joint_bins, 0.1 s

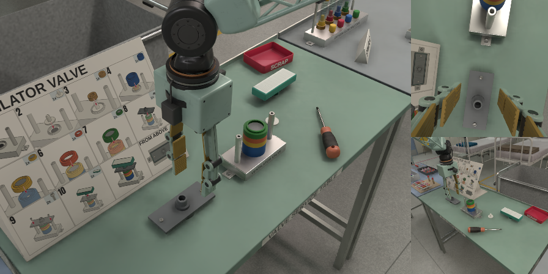R joints -38 60 58 0 61 129, 840 632 86, 1 1 -100, -100 1 -1, 74. Torso joints 157. Camera 379 1066 736, 53 -54 -66, -71 -70 0

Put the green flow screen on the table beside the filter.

132 122 138 128 124 124 106 128
